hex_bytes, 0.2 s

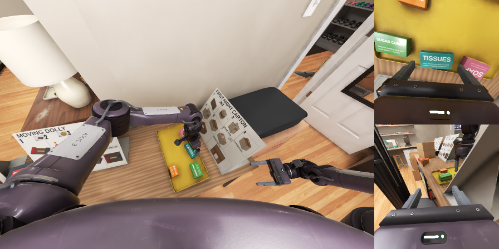R 326 619 157, -98 21 -3, -3 0 100, 80. L 24 682 328, 0 100 0, -48 0 88, 110. Base. Head 0 54. Camera 750, 0 81 58, 100 0 0

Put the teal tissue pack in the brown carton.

80080080080080080045F80680A96C8018027F1000800800800800800
